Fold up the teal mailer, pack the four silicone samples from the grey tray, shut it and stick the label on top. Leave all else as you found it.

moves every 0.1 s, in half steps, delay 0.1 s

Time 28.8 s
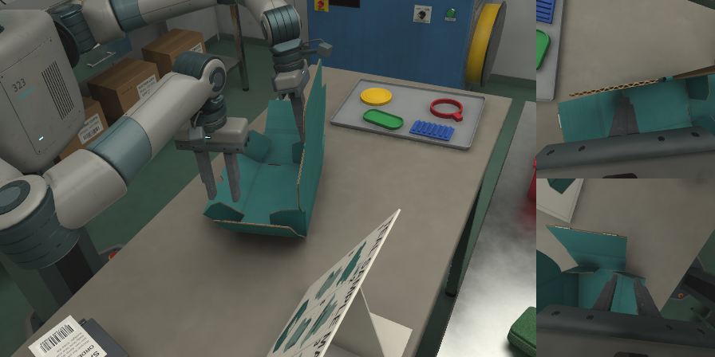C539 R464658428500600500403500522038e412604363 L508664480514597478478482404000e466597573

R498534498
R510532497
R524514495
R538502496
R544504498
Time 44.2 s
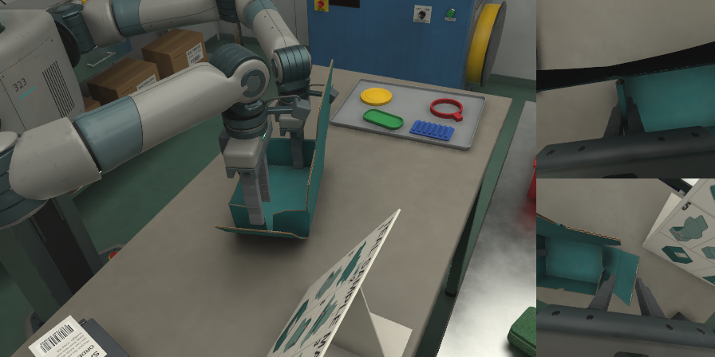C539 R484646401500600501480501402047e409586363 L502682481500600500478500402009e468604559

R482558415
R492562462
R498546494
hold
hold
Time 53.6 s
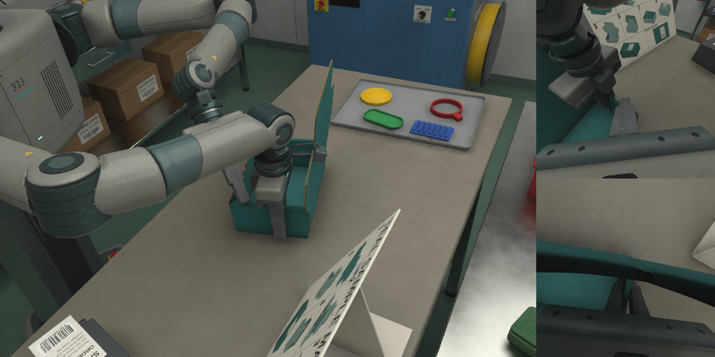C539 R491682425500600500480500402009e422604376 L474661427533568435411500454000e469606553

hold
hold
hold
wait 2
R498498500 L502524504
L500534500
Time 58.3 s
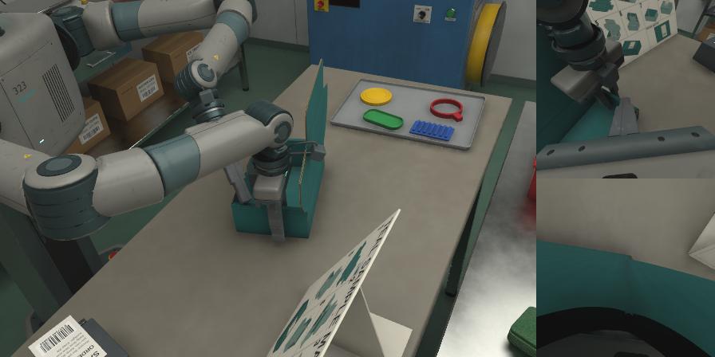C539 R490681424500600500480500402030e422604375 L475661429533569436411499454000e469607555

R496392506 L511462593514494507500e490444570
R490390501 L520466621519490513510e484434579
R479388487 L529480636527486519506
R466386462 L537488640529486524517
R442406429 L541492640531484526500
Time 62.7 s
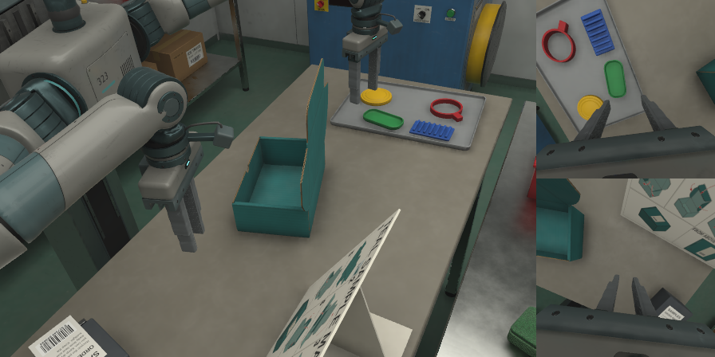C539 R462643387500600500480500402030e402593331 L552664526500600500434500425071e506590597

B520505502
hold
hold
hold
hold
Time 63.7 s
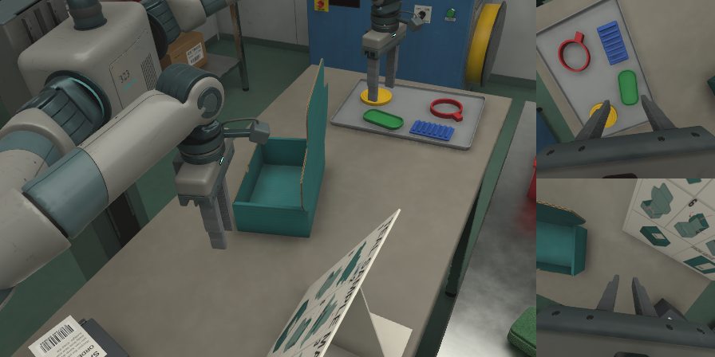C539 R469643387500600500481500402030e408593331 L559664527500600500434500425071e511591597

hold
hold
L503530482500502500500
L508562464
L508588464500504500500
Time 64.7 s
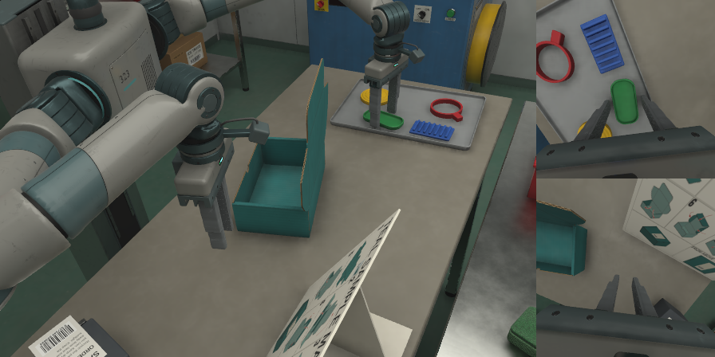C539 R469643388500600500481500402030e408593331 L560681522500600500433500426071e514599592

hold
hold
hold
L498498502500500500471
hold
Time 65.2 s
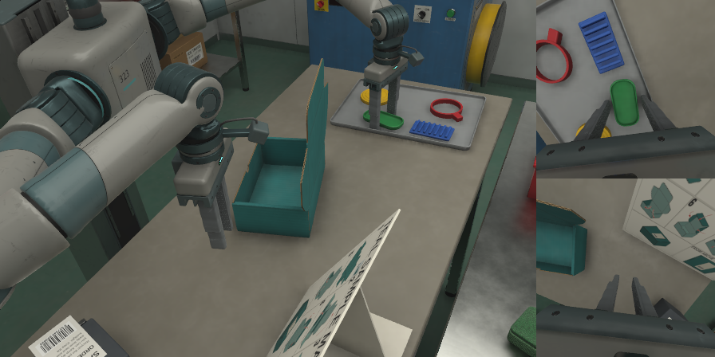C539 R469643387500600500481500402030e408593331 L560682522500600500433500426071e514599592

hold
hold
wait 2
L498470500
L496442500
L480410497500494500500
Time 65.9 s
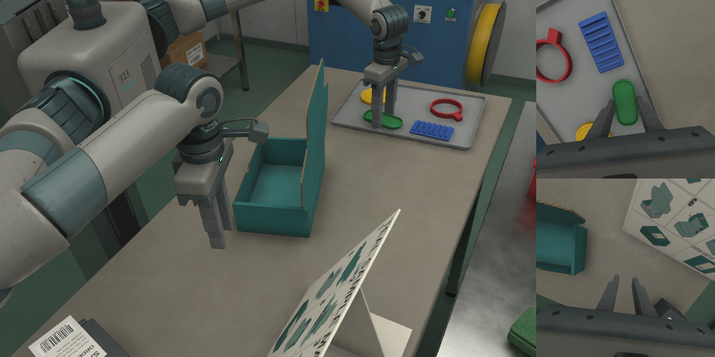C539 R469643387500600500481500402030e408593331 L560681522500600500433500426050e514599592

L456398496500488500500e485446511
L423408488500482500500e481446517
L395430484500478500500e479452523
L375452479500476502500e481464521
L367464479500476502500e483468517
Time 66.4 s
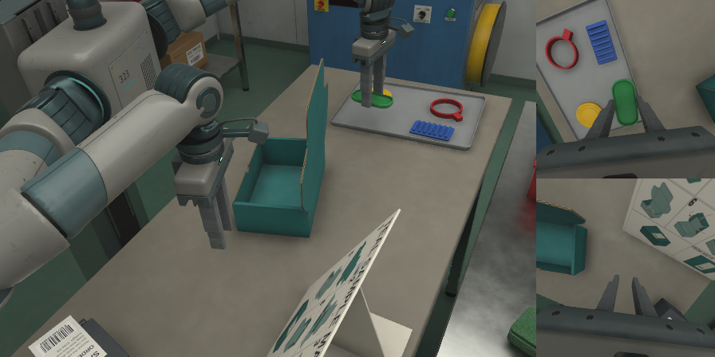C539 R469643387500600500481500402030e408594331 L549663520501600500440501420050e511589596

L365470479500476502500e485466509
L363474477500474502500
L365474471500474502500
L368476463500474502500
L381478442500476504500
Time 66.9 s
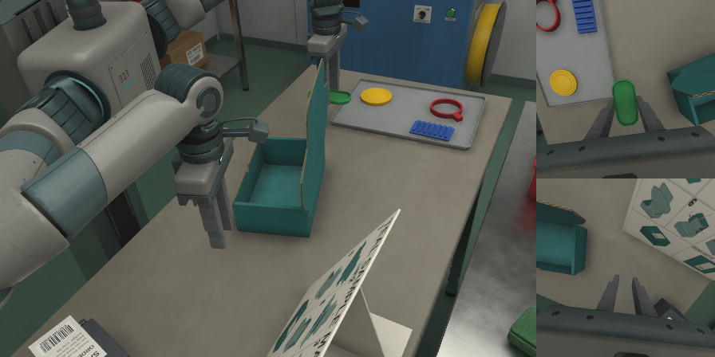C539 R469643388500600500481500402030e408593331 L519656514501600500457501410050e508580597

L396482420500476504500e520458417
L421490396500476504500e528460385
L442494379498476502500e529466369
L459500368498480500500e527476359
L467500366498486500500e521482357
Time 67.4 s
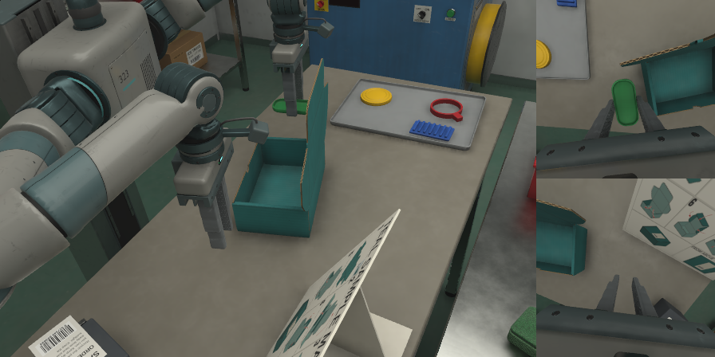C539 R469643387500600500481500402030e408593331 L501654498500600501472501404050e511572580

L471502366
L471500366
L471502366
L471500366
L471500366
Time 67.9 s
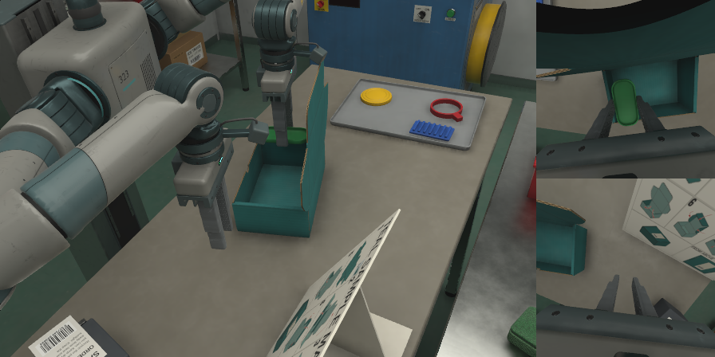C539 R469643387500600500481500402030e408593331 L495654469500600501478501402050e514570549

L473500370e481506371
L478502393
L482500419
L488500455
L495498482
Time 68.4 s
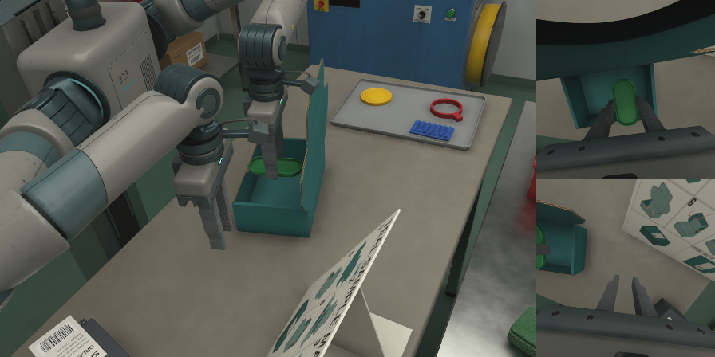C539 R469643387500600500481500402030e408593331 L490655443500600501478501402050e510571524

hold
hold
hold
hold
L498520504
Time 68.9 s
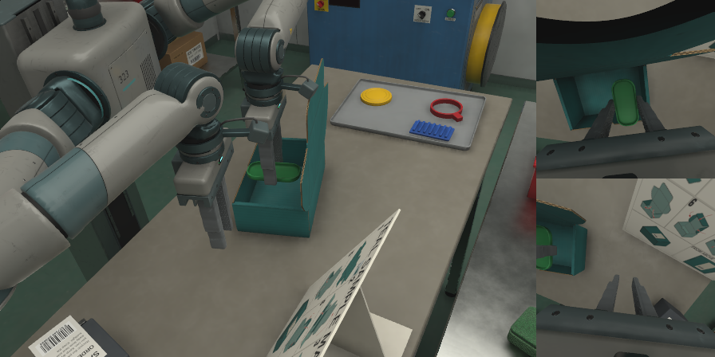C539 R469643387500600500481500402030e408593331 L489655441500600500478500402050e510571522

L496544506
L496576506
L498596504e515552485
L498608502e515560481
L498608502e513560481
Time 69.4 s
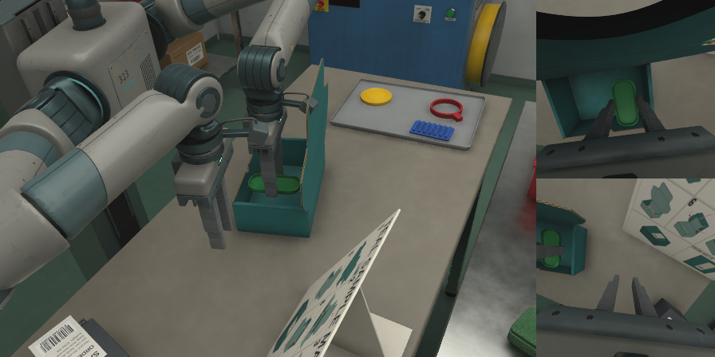C539 R469643387500600500481500402030e408593331 L489665441500600500478500402050e512577520

L498584504
L498554504
L498524502
L498508502500500500518
hold
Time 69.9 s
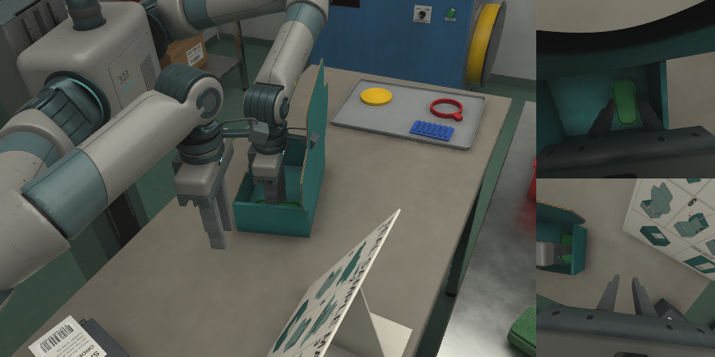C539 R469643387500600500481500402030e408593331 L489682441500600500478500402050e514586517

hold
hold
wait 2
L500466502
L500430502
L500384504
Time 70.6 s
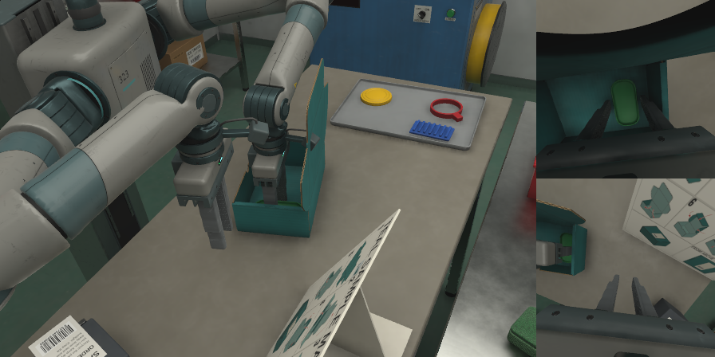C539 R469643387500600500481500402030e408593331 L489681441500600501478500402068e514586517

L499360510500500500503e482422529
L504360538
L512380575500500500503
L522424615
L529462644500500500505
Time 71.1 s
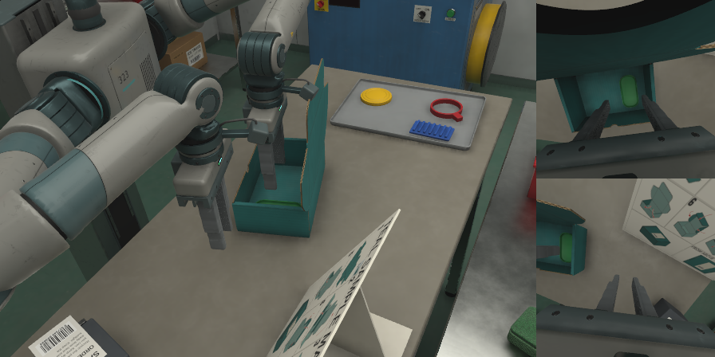C539 R469643387500600500481500402030e408593331 L490656446500600500478500402074e511571526

L530492658e516496655
L530502662500500500504e508504661
L530506662e499512664
L530508664502500500505e489520666
L534508664e479526667
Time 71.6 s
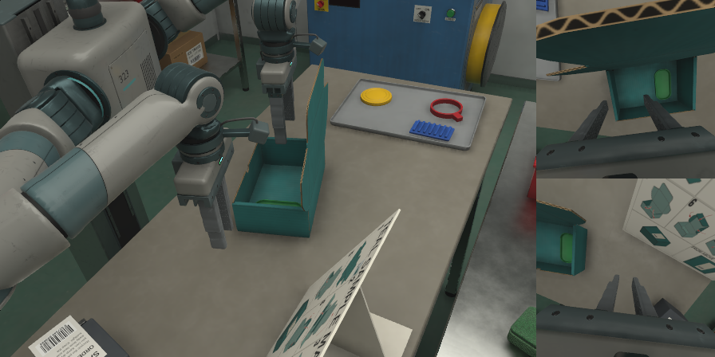C539 R469643387500600500481500402030e408593331 L497651477500600499478499402083e513569560

L538510662502500500504e469532665
L552512655e464540658
L569514646502500500504e458546644
L593518629e462550620
L612522616502500500505e467550594
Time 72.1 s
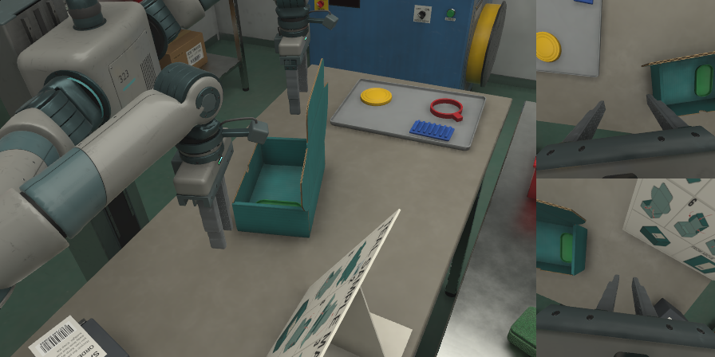C539 R469643387500600500481500402030e408593331 L507653510500600499478499402096e507576595

L625522605e474546571
L631522599502500500504e481544553
L631524599e486538539
L633524597e491532528
L633524597
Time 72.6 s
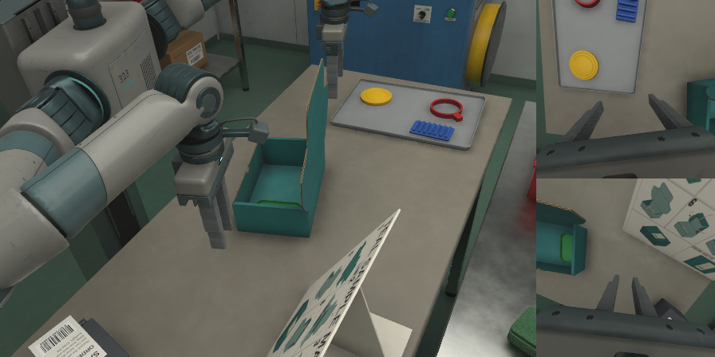C539 R469643387500600500481500402030e408593331 L532658532499600499478499402105e501586611

L629522595
L610518580
L583514560
L548506535
L523502515
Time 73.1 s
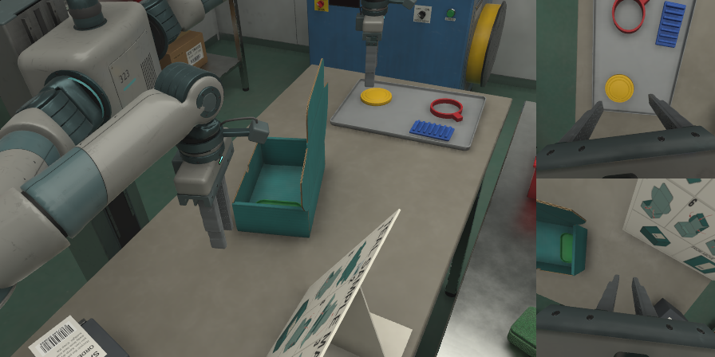C539 R469643388500600500481500402030e408593331 L557663550498600499478499402105e501591614

hold
hold
hold
hold
hold
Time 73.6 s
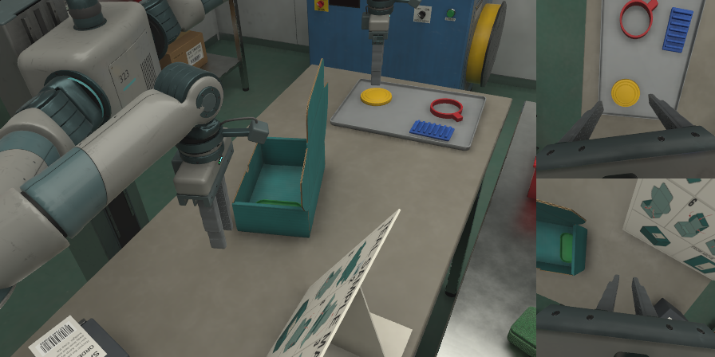C539 R469643388500600500481500402030e408593331 L560663552499600500478500402105e501592614

L498528500500500498500
L500558498e506522498
L498586500e508534498
L500588500e510534495
L498572500
L498548500
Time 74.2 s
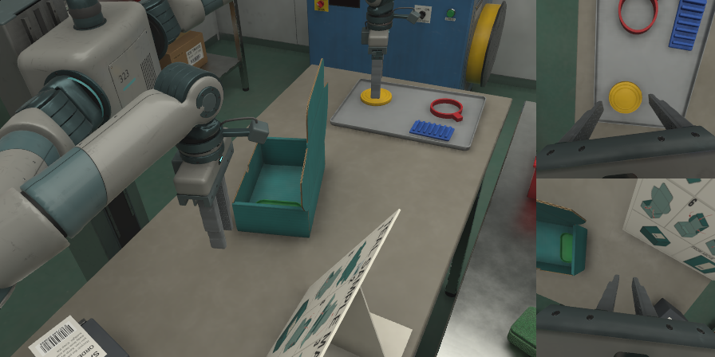C539 R469643388500600500481500402030e408593331 L560675552500600500478500402105e502596614

hold
L498508502
hold
hold
L498498500498500500472
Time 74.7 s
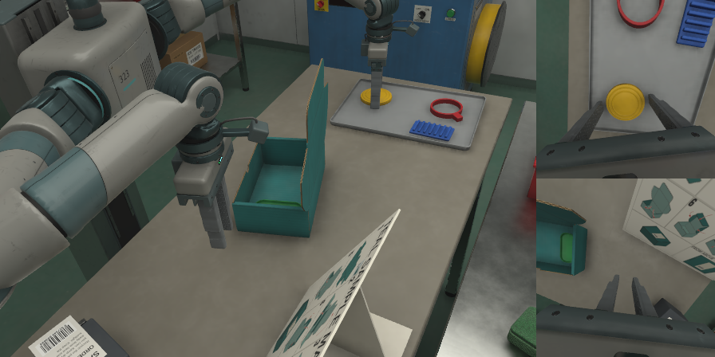C539 R469643388500600500481500402030e408594331 L560682552500600500478500402105e503599613

hold
hold
hold
hold
hold
L498472500
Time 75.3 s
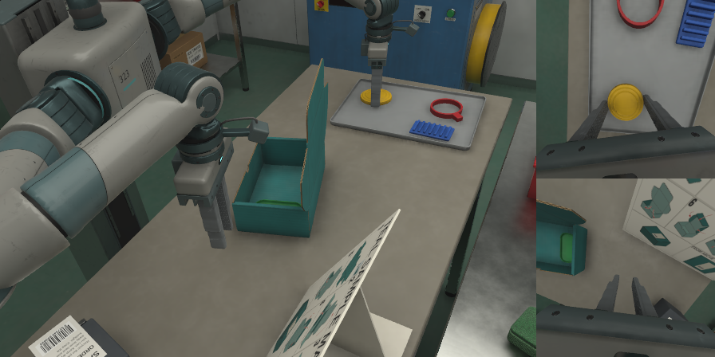C539 R469643388500600500481500402030e408594331 L560682552500600500478500402082e503599614

L496442500
L483410489
L461398476
L432410454e492450496
L409432437
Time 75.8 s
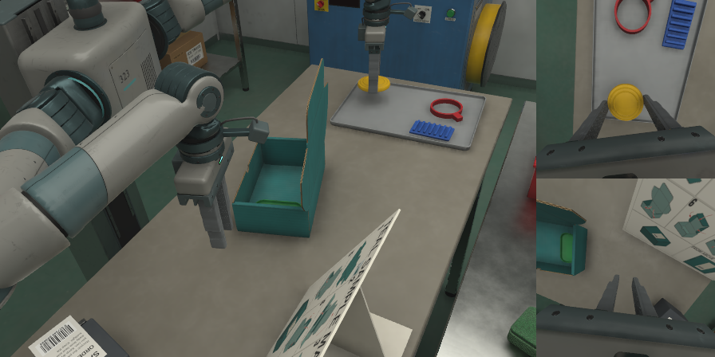C539 R469643388500600500481500402030e408593331 L557668550501600499478499402082e501595615

L394456426
L388470422
L386476420
L386476418
L386476418e518468459
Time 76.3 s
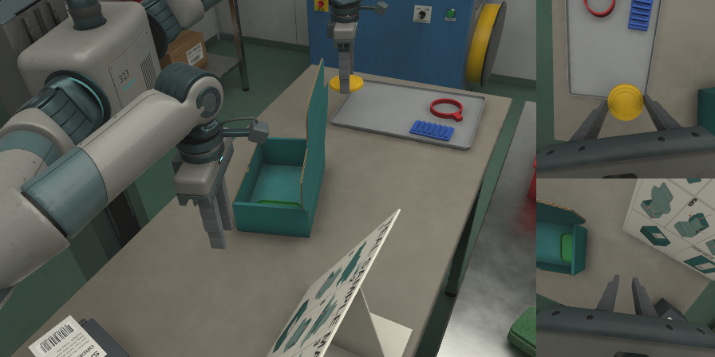C539 R469643388500600500481500402030e408593331 L535659534501600500478500402082e500587613

L386478418e521462449
L388478416
L391480410
L403482401
L418486390
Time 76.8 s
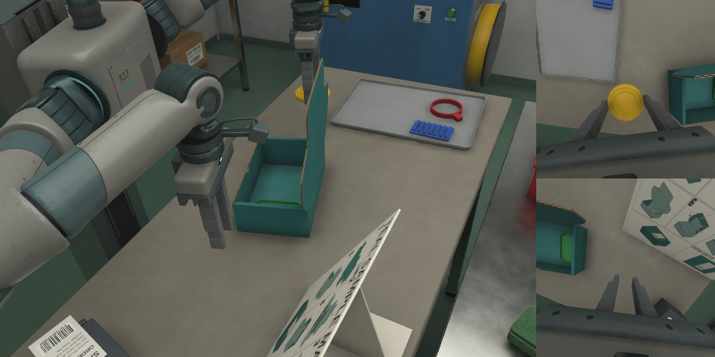C539 R469643388500600500481500402030e408593331 L510654514501600500478500402082e506577598

L436492379e539466368
L451498369
L463500366
L469500364
L471502364
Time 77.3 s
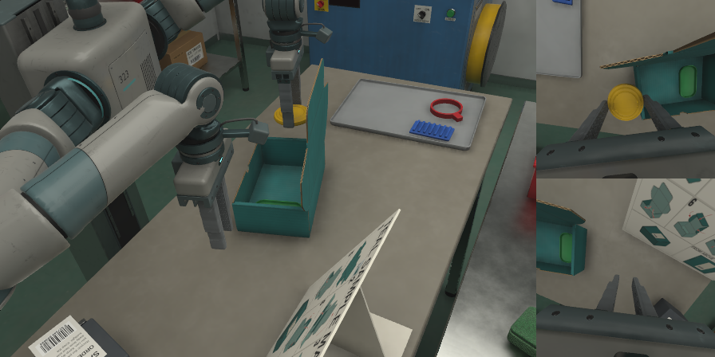C539 R469643387500600500481500402030e408593331 L500654490500600500478500402082e512572575

L473502368e509492358
L478502391
L482500417
L488498453
hold
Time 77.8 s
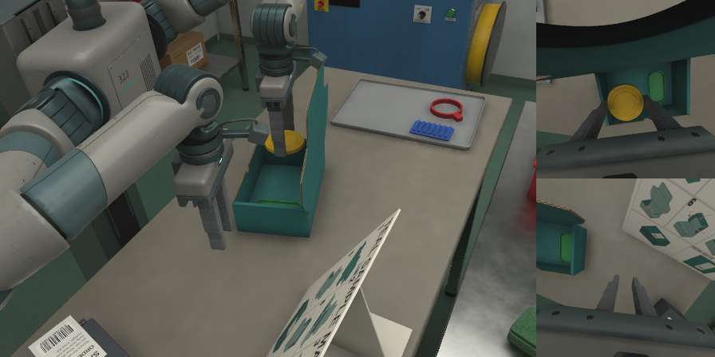C539 R469643387500600500481500402030e408593331 L495654465500600500478500402082e514570548

hold
hold
hold
hold
L500522502
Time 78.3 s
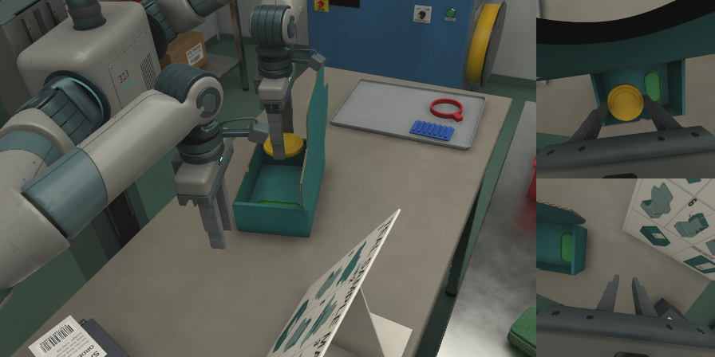C539 R469643387500600500481500402030e408593331 L495654464500600499478499402082e514570546

L500546502
L500578502
L500594502
L498608502
L498606502e517564479
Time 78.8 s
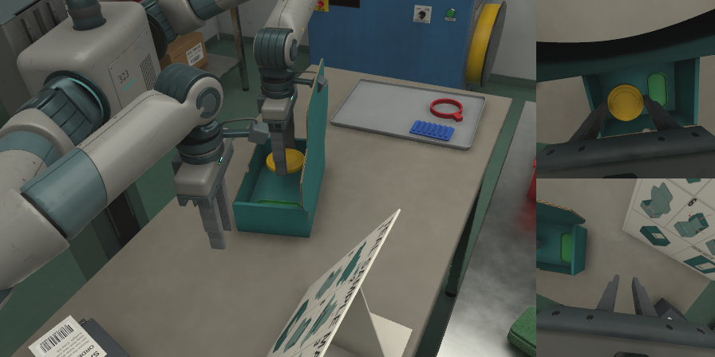C539 R469643387500600500481500402030e408593331 L495668464500600500478500402082e517577544

L498584502e511548481
L498554502e507532486
hold
L498508502500500498521
hold
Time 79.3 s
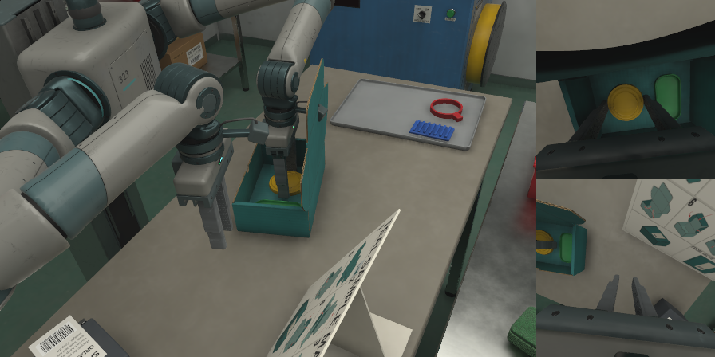C539 R469643387500600500481500402030e408593331 L495682464500600500478500402082e519586541

hold
hold
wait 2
L500464502
L500430502
L500384504
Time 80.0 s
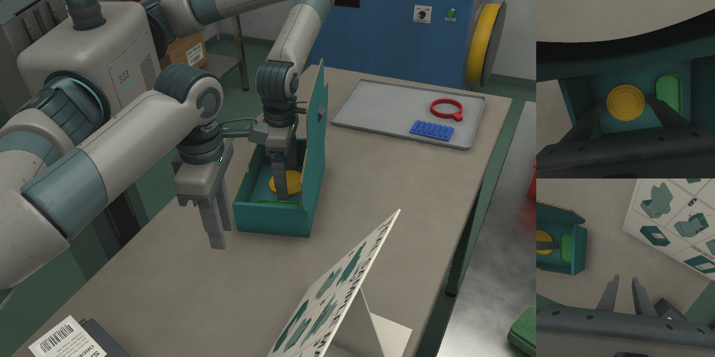C539 R469643387500600500481500402030e408593331 L495681464501600500478500402103e519586540

L497362510
L502360538500502500500e477424561
L508380573500506502494e477438589
L518424615500510502500e483468625
L525466643500512502497e486496649
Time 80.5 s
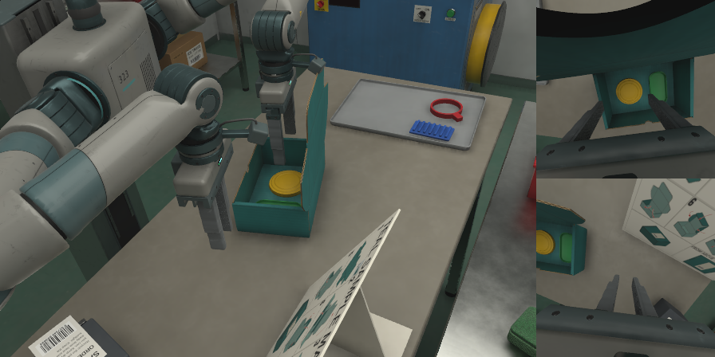C539 R469643387500600500481500402030e408593331 L496655469501600500477500403097e515571550

L528496658500512500500
L532508660502512500496
L548512649502512500500
L571516630502514500495
L607518590502514500500
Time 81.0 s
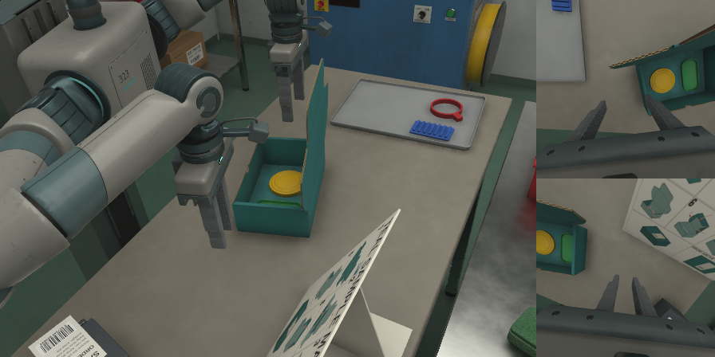C539 R469643388500600500481500402030e408593331 L503652500501600499468499405090e511574584

L636520549502512500496e500542534
L653520516502512500500e514532493
L660518500502512498496e524528467
L663518494502512498500e528530453
L663518492500512496496e533532440
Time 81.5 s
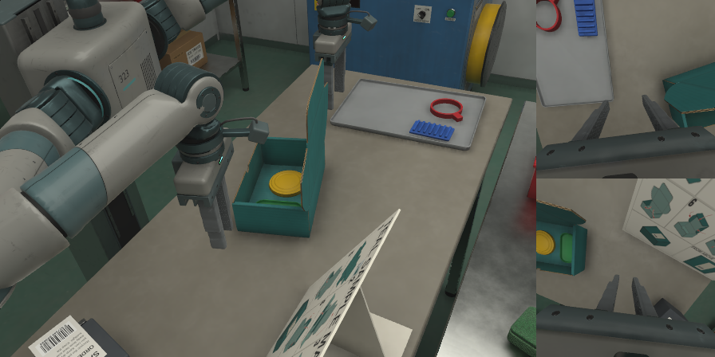C539 R469643387500600500481500402030e408593331 L530656511499600499459499409076e510582593

L663520492500512496500e534532432
L665518493500512496500e534532422
L665518493500512496500e535534408
L659518492500512496500e533536398
L633514491500510496500e527534401
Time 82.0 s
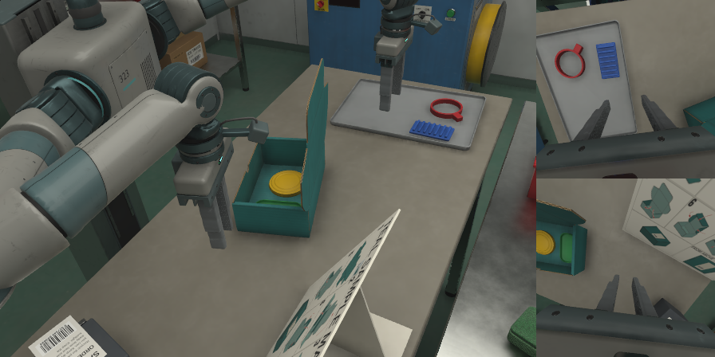C539 R469643387500600500481500402030e408593331 L568661509499600500451499413072e518591576

L600510493e521526413
L558506495
L528502497
hold
hold
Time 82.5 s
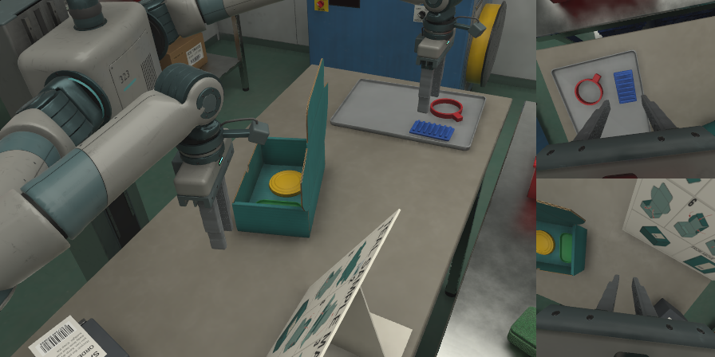C539 R469643387500600500481500402030e408593331 L584663508499600500448500415072e520594565

hold
hold
L512530493500498500500
L525564487500496500500
L525592489500494500500
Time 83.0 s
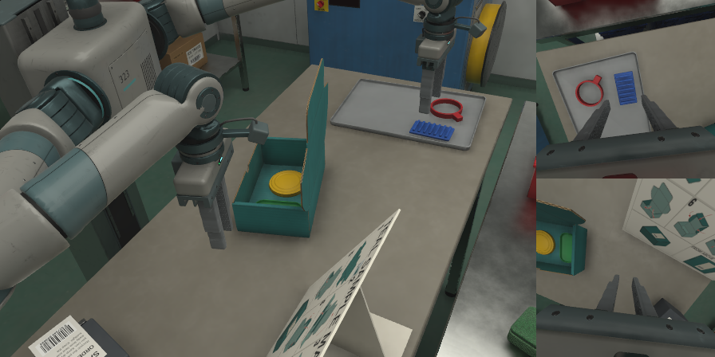C539 R469643387500600500481500402030e408593331 L585663508500600500448500415072e521594564

L514594495
L504572500
L498546502
L498522502
hold
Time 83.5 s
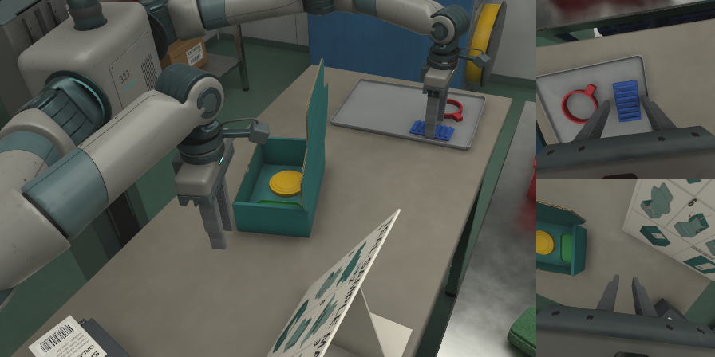C539 R469643387500600500481500402030e408593331 L589681506500600500450500413072e522605560

hold
L498498502
L498498502500500500470
hold
hold
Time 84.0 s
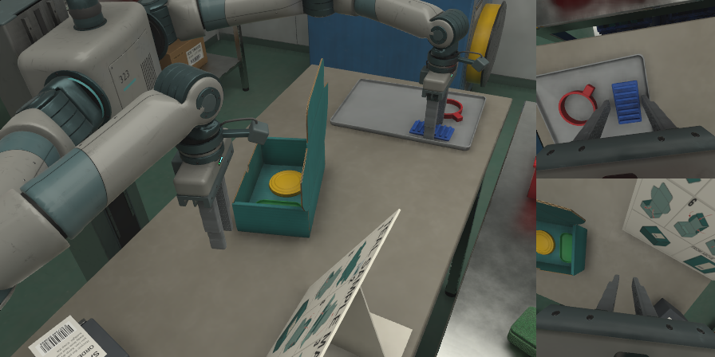C539 R469643387500600500481500402030e408593331 L589682506500600500450500413058e522606560

hold
hold
hold
L498470504e498482494
L494440504e496466500
L476408505498498500500e493444518
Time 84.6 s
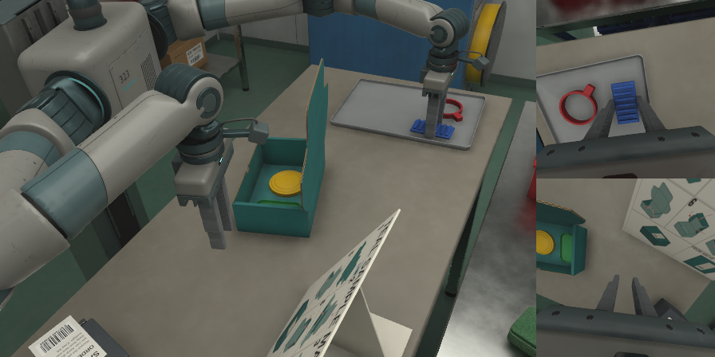C539 R469643387500600500481500402030e408594331 L589680506500600500450500413051e522605560

L450398505498496500500
L415414508500492500500
L387438508500490500500
L367462511500488502500e476460585
L361472511500488502500
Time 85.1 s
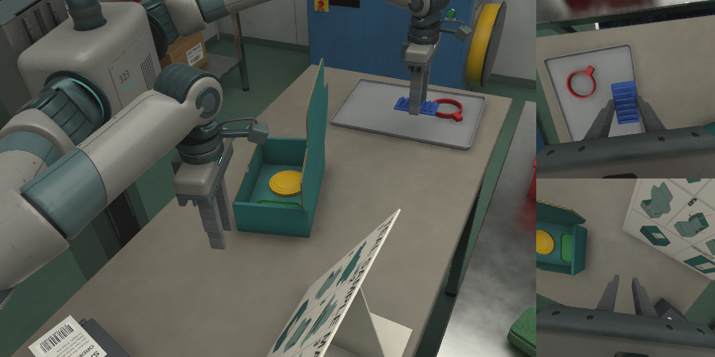C539 R469643387500600500481500402030e408594331 L575663507502600500454501411051e519593571

L357478513500490504500
L357482511500490504500
L357482511498490504500e475476557
L357482511498488504500
L357480511500488502500
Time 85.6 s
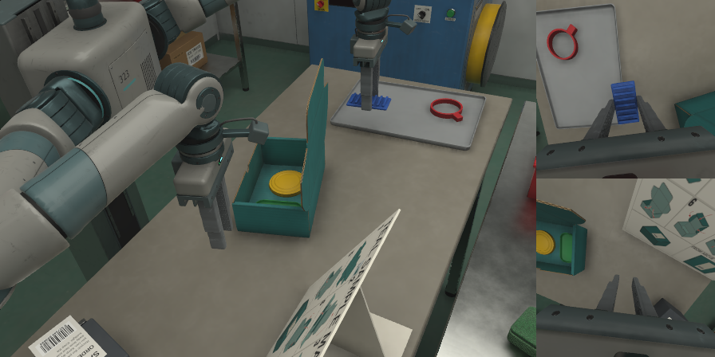C539 R469643387500600500481500402030e408593331 L545659509502600500461500408051e514586587

L357482511500488502500
L357482507500488502500e481474523
L360482499500490504500e485470511
L367484477500490504500
L381486448500490502500
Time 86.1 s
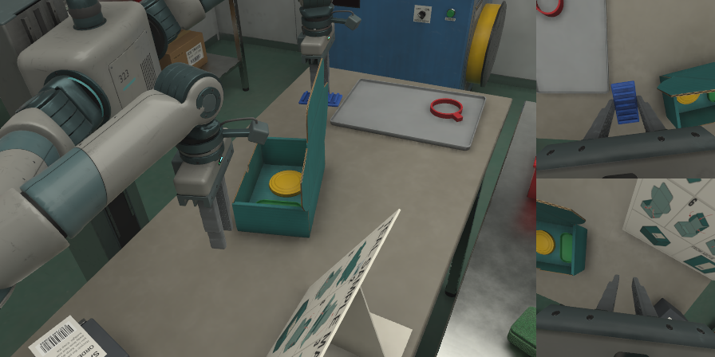C539 R469643388500600500481500402030e408593331 L513655510501600500469500405051e508578594

L406492413500488502500
L432496386500488502500
L453500369500490502500e530476355
L465500364500492502500e524480351
L469500364e516486353
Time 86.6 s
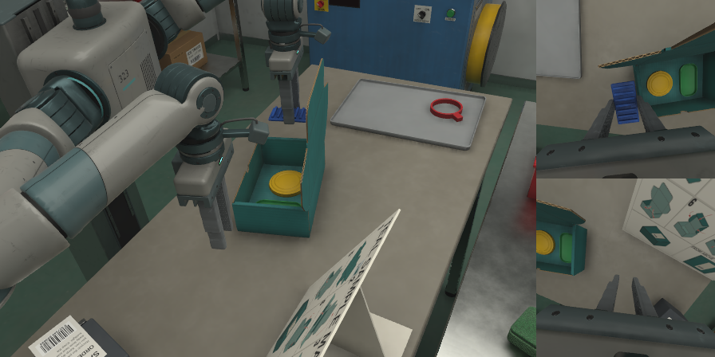C539 R469643387500600500481500402030e408593331 L500654490501600501476501403051e513573575

L469500364e509494356
L469502366e501500360
L471500364e495502362
L471500364
L473500368
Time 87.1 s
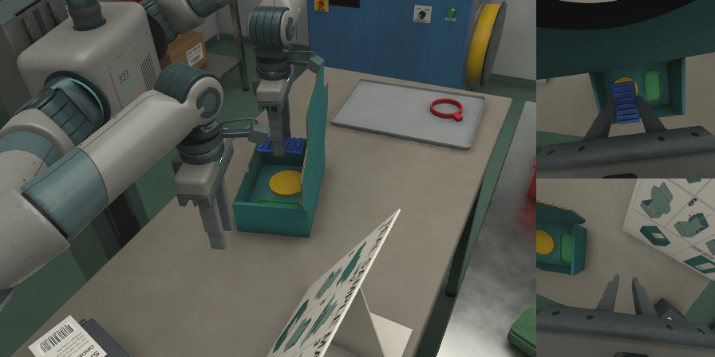C539 R469643387500600500481500402030e408593331 L493654461500600501478501402051e514571544

L476502391
L482500417
L488498453
hold
hold
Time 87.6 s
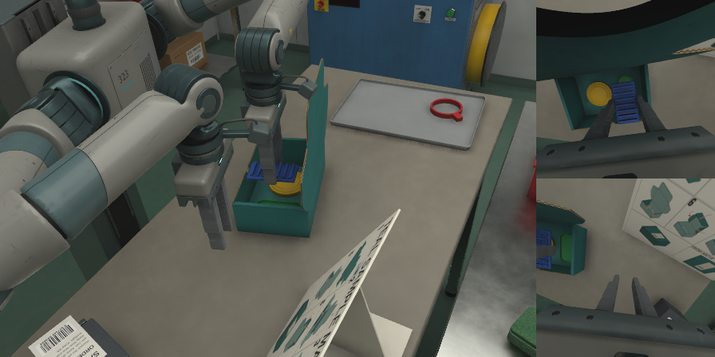C539 R469643387500600500481500402030e408593331 L489655441500600501478501402051e511572522

hold
hold
hold
L502520502
L506544502
L506570502e511538489
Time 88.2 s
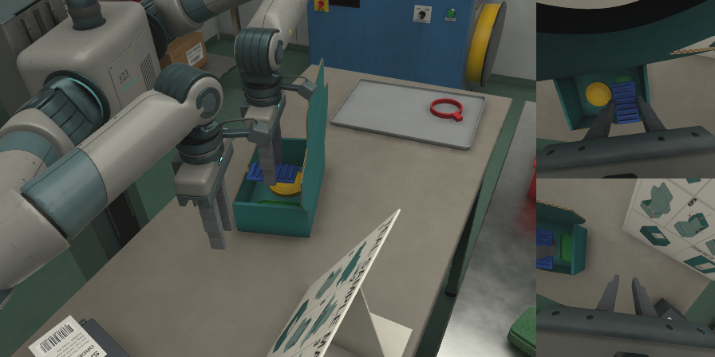C539 R469643387500600500481500402030e408593331 L489655441500600500478500402051e511573522

L502582502
L500590502
L498588502
L498570502
L498546502
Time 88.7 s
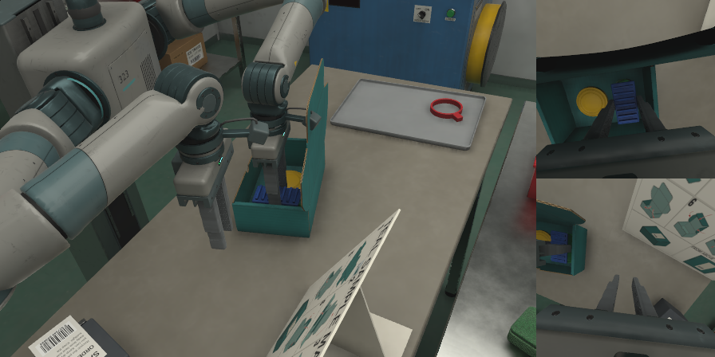C539 R469643387500600500481500402030e408593331 L490673441500600500478500402051e513582519

L498522502
L498508502498498500517
hold
hold
hold
